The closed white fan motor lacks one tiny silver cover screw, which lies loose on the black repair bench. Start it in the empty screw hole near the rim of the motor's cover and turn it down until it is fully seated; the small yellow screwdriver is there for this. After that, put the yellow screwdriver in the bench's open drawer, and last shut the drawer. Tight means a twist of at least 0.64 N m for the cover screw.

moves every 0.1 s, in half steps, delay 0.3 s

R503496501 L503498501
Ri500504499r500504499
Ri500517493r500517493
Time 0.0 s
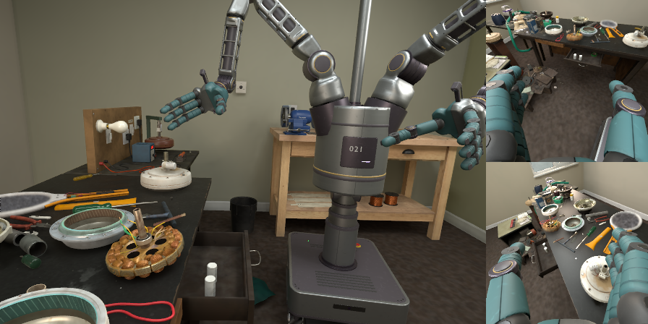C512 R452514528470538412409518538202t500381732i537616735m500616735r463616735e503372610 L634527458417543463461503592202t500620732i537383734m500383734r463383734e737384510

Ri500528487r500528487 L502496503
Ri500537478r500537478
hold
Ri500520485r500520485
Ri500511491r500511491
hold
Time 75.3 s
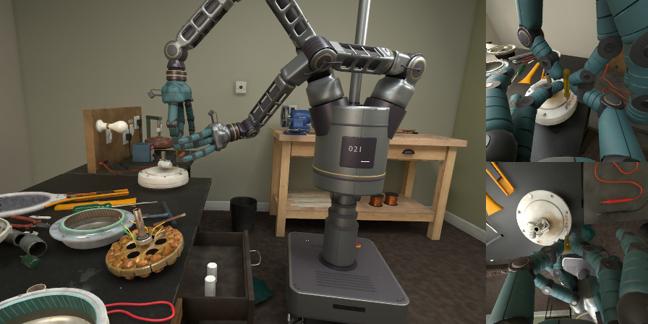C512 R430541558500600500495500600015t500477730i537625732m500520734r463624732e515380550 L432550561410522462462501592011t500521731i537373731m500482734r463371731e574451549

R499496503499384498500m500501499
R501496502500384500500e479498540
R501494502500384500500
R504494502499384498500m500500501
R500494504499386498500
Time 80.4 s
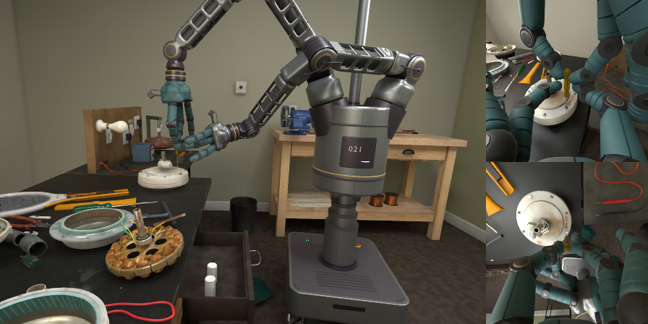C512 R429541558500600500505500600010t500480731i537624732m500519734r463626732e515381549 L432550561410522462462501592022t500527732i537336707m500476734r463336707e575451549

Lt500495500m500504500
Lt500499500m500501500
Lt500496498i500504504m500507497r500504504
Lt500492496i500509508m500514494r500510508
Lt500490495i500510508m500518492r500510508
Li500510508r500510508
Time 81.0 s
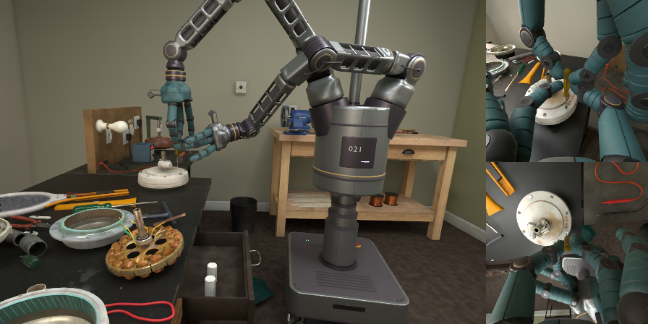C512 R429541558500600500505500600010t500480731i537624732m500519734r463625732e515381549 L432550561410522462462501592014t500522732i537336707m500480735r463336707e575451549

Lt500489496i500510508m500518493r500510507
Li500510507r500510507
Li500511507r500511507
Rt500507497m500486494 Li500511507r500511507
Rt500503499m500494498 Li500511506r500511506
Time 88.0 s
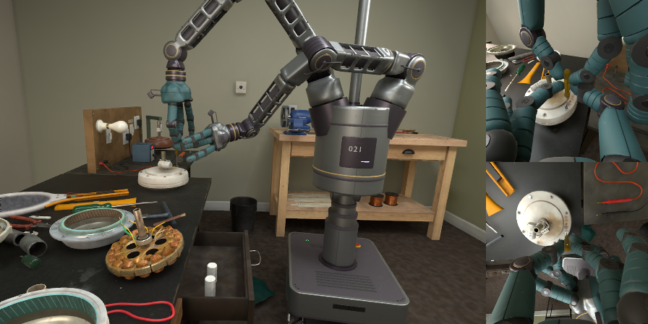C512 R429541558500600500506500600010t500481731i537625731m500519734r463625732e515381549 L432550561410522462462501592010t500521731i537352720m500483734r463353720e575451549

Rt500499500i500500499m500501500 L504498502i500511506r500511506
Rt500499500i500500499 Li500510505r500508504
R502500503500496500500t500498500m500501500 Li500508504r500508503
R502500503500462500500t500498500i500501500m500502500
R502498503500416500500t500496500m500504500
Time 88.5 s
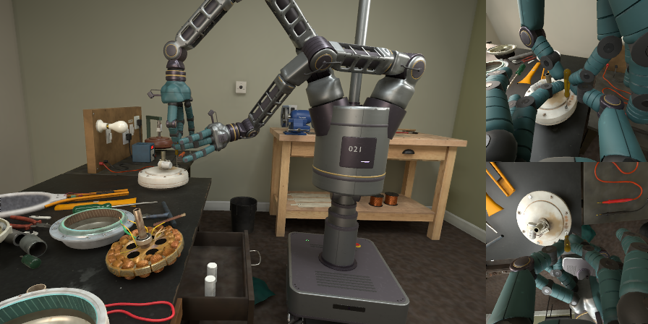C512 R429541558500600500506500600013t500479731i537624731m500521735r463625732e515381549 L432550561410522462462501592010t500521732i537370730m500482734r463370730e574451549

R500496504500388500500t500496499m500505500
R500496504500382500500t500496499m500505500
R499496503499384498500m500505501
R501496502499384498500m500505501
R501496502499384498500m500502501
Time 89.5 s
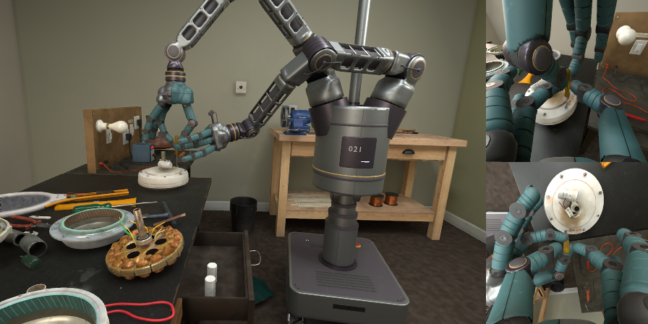C512 R428541558500600500400500492025t500473731i537625731m500526735r463625732e508374572 L432550561410522462462501592010t500521732i537375732m500483734r463376732e575451549

R501496502499390498500t500500501i500516487r500518487
R500496504502392499500i500511491r500515489
R499496505501420502500t500499500
R498498504498464501500i500506494
R502500503498494501500t500498501i500506494
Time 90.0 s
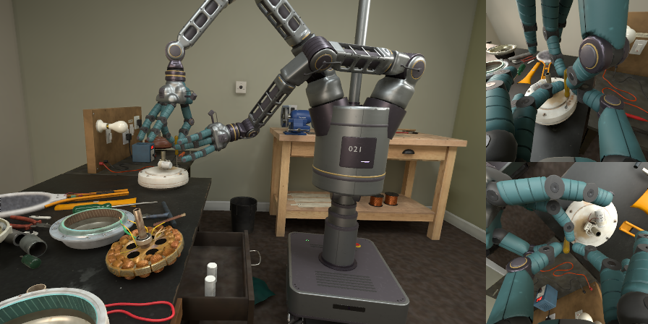C512 R429540558501600500457500410023t500474732i537659712m500525735r463656713e505373581 L432550562410522462462501592010t500522732i537375732m500483734r463376732e574451549

R501500502t500498501
Rm500499500r500501498
R502498503500502500500t500503501m500495500
R500500504t500504501r500502498
R500500504m500495500
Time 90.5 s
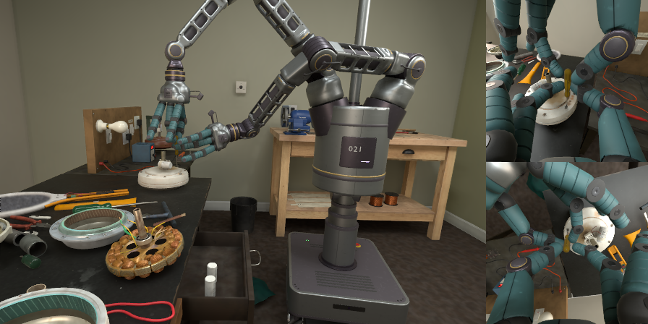C512 R428540558500600500483500401023t500474731i537658712m500525735r463662708e505373583 L432550561410522462461502592010t500522732i537375732m500483734r463376732e574451549

Rt500505500m500495500
Rt500502499i500505495m500495498r500498502
R501500502t500506497i500501499m500488495r500491508
Rt500510495i500496503m500482492r500490508
Ri500492506r500490508
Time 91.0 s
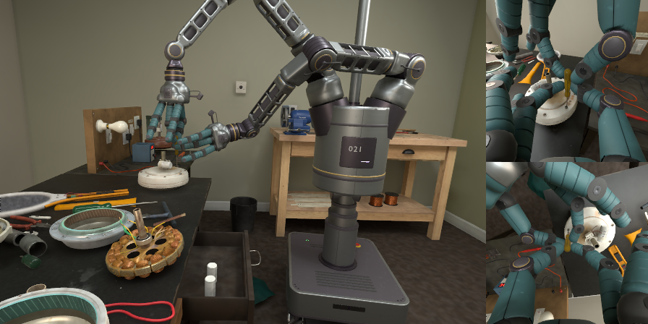C512 R428540559500600500483500401013t500478732i537658712m500520735r463664706e505373583 L432550561410522462461501592010t500522732i537375732m500483734r463376732e574451549

Rt500511496i500492506m500482493r500490508 Lt500488495i500501500m500514495
Ri500495504r500490507 Lt500494498m500507498
R502500503i500498501r500489507 Lt500501500i500499500m500501500
R502502503500530500500r500489507 Li500499500m500499500
R504500502500574500500i500499500r500489507e500510468 Lt500502500m500498500
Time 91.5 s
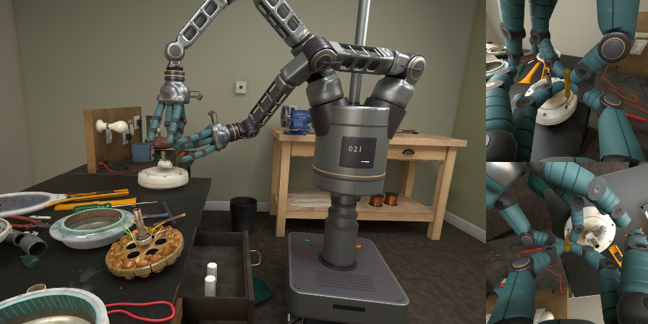C512 R428541559500600500482500402011t500480731i537643724m500518734r463650719e505373583 L432550561410522462462501592010t500522732i537376732m500483734r463376732e574451549

R504500500498602501500i500495503r500489506 Lt500502500m500498500
R505500501500612500500i500493504r500490505 Lt500503499i500498499m500497499r500497499
R506500503500614500500i500492505r500493504 L501494502t500504499m500497499
R505500501500616500500r500493503
R507500500500616500500i500495502r500494503 Lt500502500i500482490m500498501r500483491
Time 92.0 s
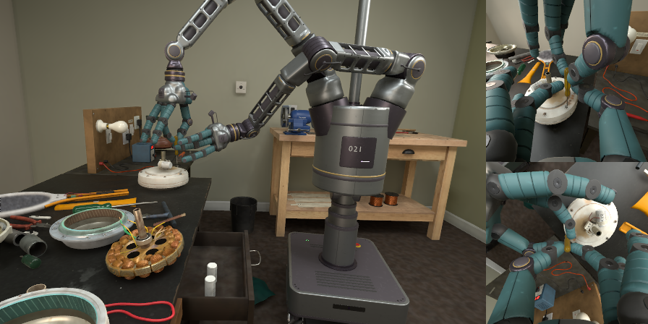C512 R428541559500600500420500440010t500480731i537638726m500519734r463631729e506374577 L432551561410522462462501592017t500526732i537374732m500480734r463375731e575451549

R506500499500618500500 Lt500500501i500478487m500498501r500474485
R506500499501618502500 L503494501t500499500i500478487m500498501r500474484
R504500500501616502500t500509497i500495502r500499500 Li500480486r500479485
R506500499498616501500e509524444 Li500484488r500487490
R505500501498616501500i500494503 Li500488490r500491493
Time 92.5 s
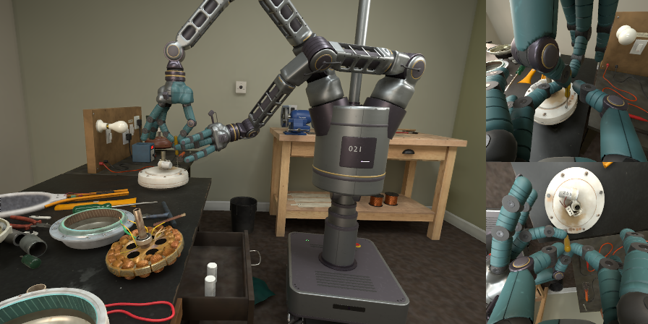C512 R429541559500600500409500542010t500480730i537631729m500519734r463625732e510375566 L432550561410522462461501592022t500527732i537351719m500477734r463348716e574451549

R504500500501616502500
R506498499501618502500 Lr500498498
R505498497501596502500
R503500501501550502500 Li500499499r500499499
L502496503
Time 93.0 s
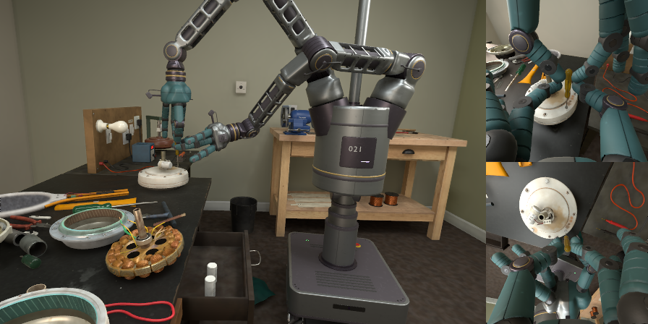C512 R430541559501600500493500600010t500480731i537625732m500519734r463624732e514379552 L432550561410522462461501592022t500527732i537337707m500476734r463337708e575451549

hold
hold
R504496500
hold
R501496502
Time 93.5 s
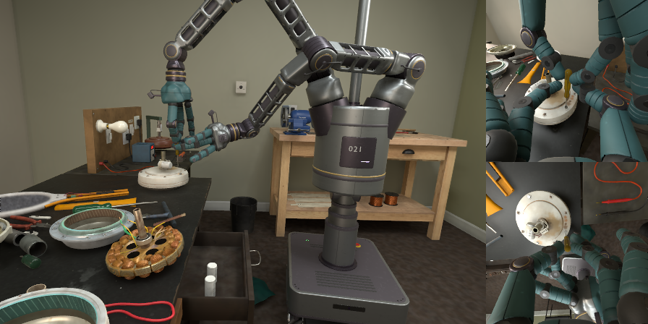C512 R429541558500600500505500600010t500480731i537625732m500519734r463625732e515381549 L432550561410522462462501592022t500527732i537336706m500476734r463336706e575451549

R498496501
R498496501
L503496501
R502498503
hold
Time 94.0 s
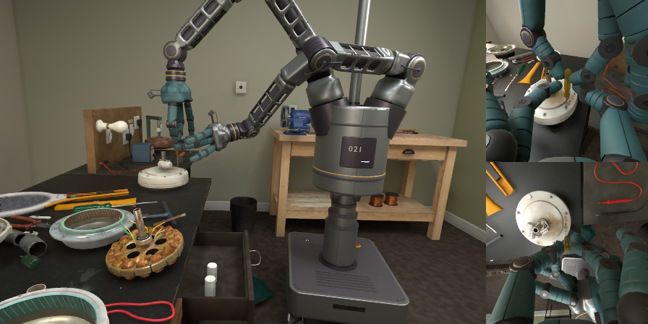C512 R429541558501600500505500600010t500480731i537625732m500519734r463625732e515381549 L432550561410522462462501592022t500527732i537336706m500476734r463336706e575451549

R505498501
hold
R505498501
hold
hold
hold
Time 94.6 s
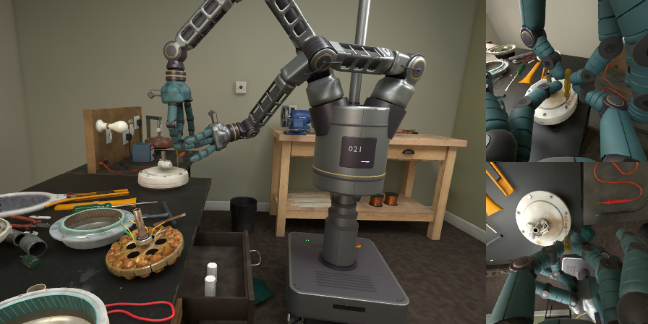C512 R429541558500600500505500600010t500480731i537625732m500519734r463625732e515381549 L432550561410522462462501592022t500527732i537336706m500476734r463336706e575451549

R503498501500488500500
R503496501500476500500
R501496502498480501500
hold
hold
hold
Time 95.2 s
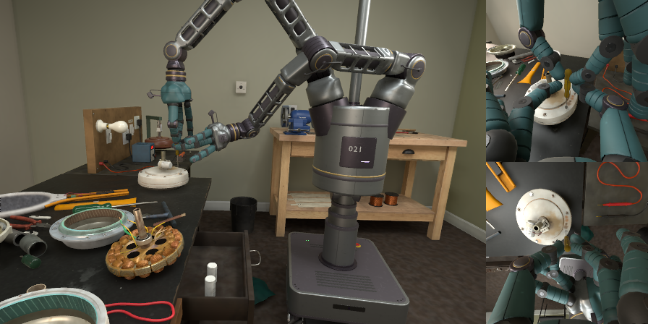C512 R429541558500600500494500600010t500480731i537625732m500519734r463625732e515380551 L432550561410522462462501592022t500527732i537336706m500476734r463336706e575451549

R501498502
R501500502500502500500
R506500499500514500500
R510498497500524500500
R508498498500518500500
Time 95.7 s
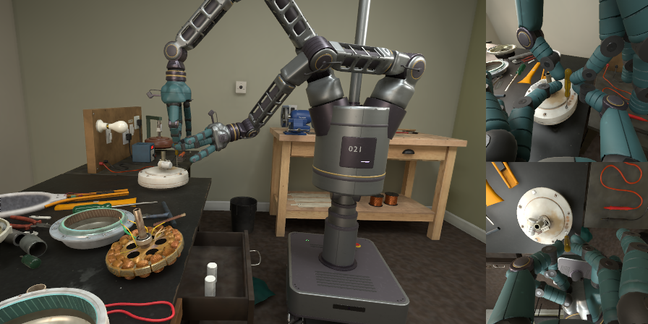C512 R429541558500600500495500600010t500480731i537625732m500519734r463625732e514380551 L432550561410522462462501592022t500527732i537336706m500476734r463336706e575451549

hold
R504500500500502500500
hold
hold
L503496501t500497500m500502500
L502496499t500495500m500504500
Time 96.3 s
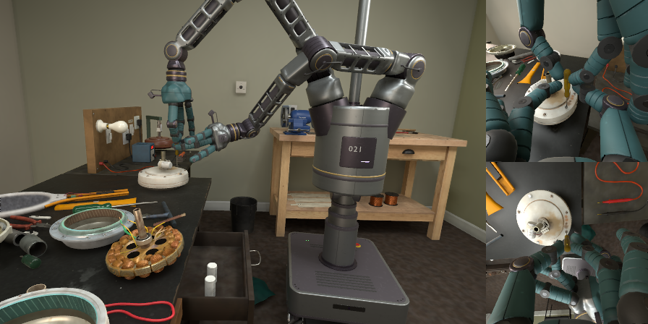C512 R430541558500600500505500600010t500480731i537625732m500519734r463626731e516380549 L432550561410522463462501592022t500527732i537336706m500476734r463336706e575451549

hold
Lt500495500m500504500
Lt500501500m500504500
R503498501 Lt500498499i500502502m500503499r500502502
Rt500507498i500499500m500486495 Lt500493497i500508507m500510496r500507506
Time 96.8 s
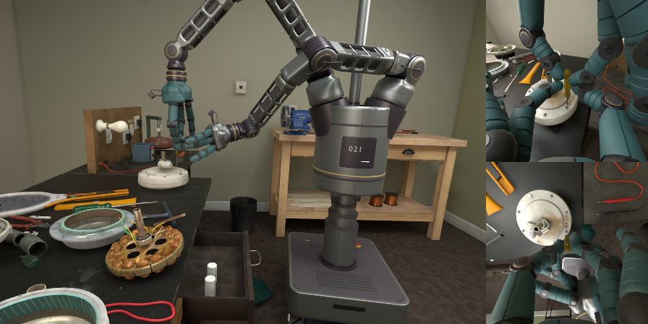C512 R430541558500600500506500600010t500480731i537625732m500518734r463625732e516380549 L432550561410522462462501592014t500522732i537336706m500481734r463336706e575451549

Rt500502499i500499500m500495498 L503498501t500488495i500510508m500515493r500510508
Rt500499500i500501500m500501500 Li500510508m500515493r500510508
Rt500499500i500501500m500501500 L504498502t500488496i500510508m500516494r500510508
R501500502500492500500t500498500m500502500 Li500510507r500510507
R501498502500452500500t500498500m500502500 Li500511507r500511507
R499498503500408500500t500496500m500504500 Li500511507r500511507
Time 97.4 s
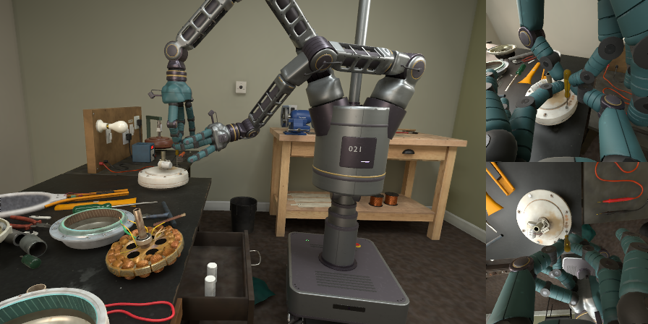C512 R430541558500600500506500600013t500479731i537626732m500520734r463625732e516380549 L432551561410522462462501592010t500521731i537347716m500483733r463347716e575451549

R499496503500386500500m500504500 Li500511507m500516493r500511507
R499496503499384498500t500497500m500504501 Li500511506r500511506
R501496502499384498500t500497500m500504501 Li500511506r500511506
R501496502500384500500m500504501 Li500509505r500508504
R502496503500384500500 Li500508504r500508504
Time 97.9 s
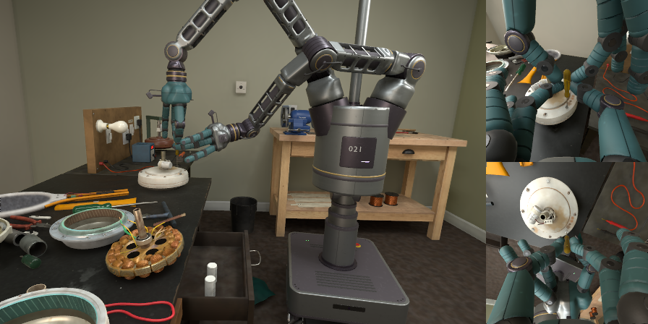C512 R430541558500600500443500582018t500476731i537625732m500522733r463625732e512376559 L432551561410522462461501592010t500521731i537362726m500482734r463362726e575451549

R502496503499384498500m500500501
R499494503501386497500i500514492m500499500r500515493
R501494502502386499500t500500501i500522487r500522488
R501496502500386500500i500527483r500522487
R502496503500386500500t500500501i500521486r500521486
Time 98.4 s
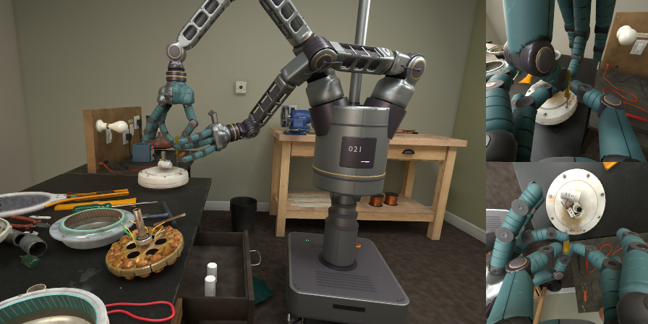C512 R429541558500600500401500488024t500473731i537625732m500525735r463625732e508374572 L432551561410522462462501592010t500521731i537375732m500482734r463374732e575451549

R500496504500388500500i500516488r500518487
R500494504500394500500i500511492r500514489
R497496506500432500500t500499500r500507494
R500500504500474500500
Rt500498501
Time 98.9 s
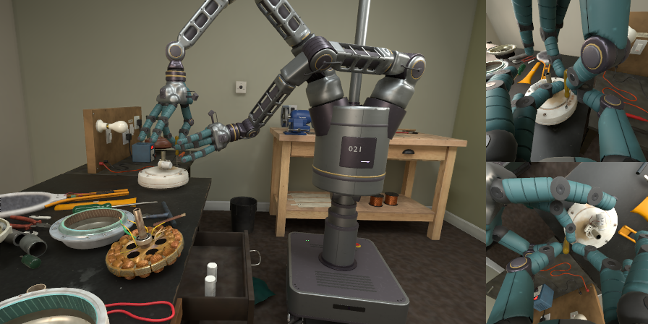C512 R429540558500600500471500404022t500474731i537660710m500525734r463660711e506373582 L432551561410522462461502592010t500521732i537375732m500483733r463375732e574451549

R501500502
Rt500500501i500502498m500498500r500502498
Rt500503501m500495500
Rt500504500
Rt500504500m500495500
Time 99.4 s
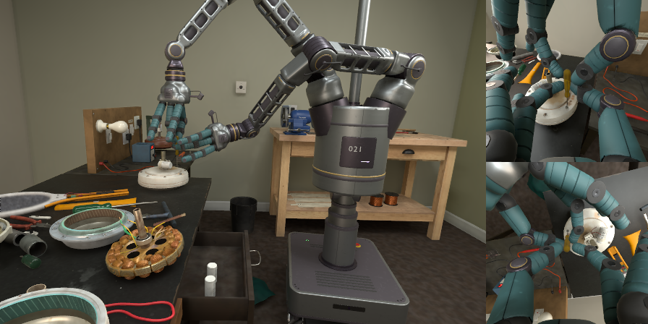C512 R429540558501600501483501401022t500474731i537662709m500524734r463663708e505373583 L432551561410522462461502592010t500521732i537375732m500483733r463375732e575451549

Rt500504500m500495500
Rt500501500i500502498m500496499r500499501
Rt500505498i500498501m500490496r500492507
Rt500509496i500493506m500484493r500490508
Rt500511495i500490508m500483492r500490508
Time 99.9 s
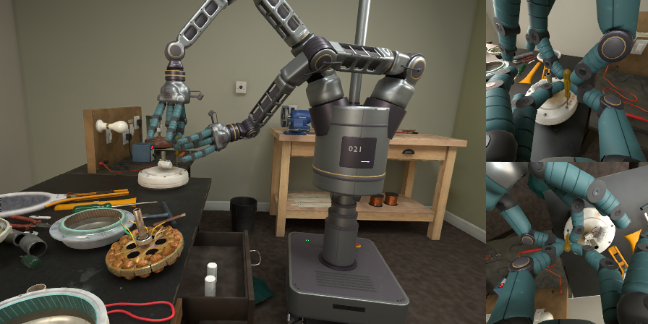C512 R429540558501600501483501401013t500478732i537661710m500519735r463664707e505373583 L432551561410522462461501592010t500521732i537375732m500483733r463375732e575451549

Rt500511496i500491507m500482493r500490508
Ri500492506m500483493r500490507
Ri500493505r500489507
Rr500489507
Ri500497502r500489507
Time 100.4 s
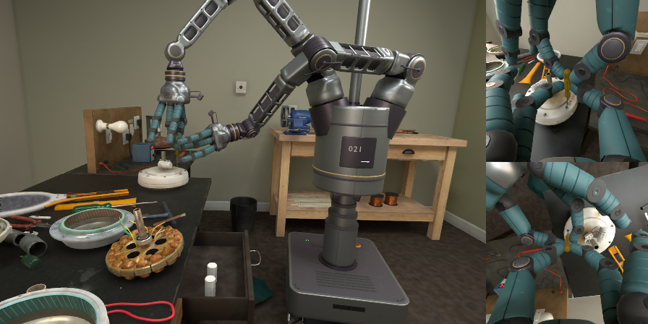C512 R429541558500600501483501402010t500479731i537648720m500518734r463650718e505373583 L432551561410522462461501592010t500521732i537375732m500483733r463375732e575451549

Ri500498501r500489506
Rr500489506 Lt500490496m500513495r500501500
R503500501i500498501r500490505 Lt500496499m500505499
R503502501498506501500i500496502r500491504e495510487 Lt500501500m500499500r500499500
R503502501498542501500i500495503e497510476 Lm500499500r500499500
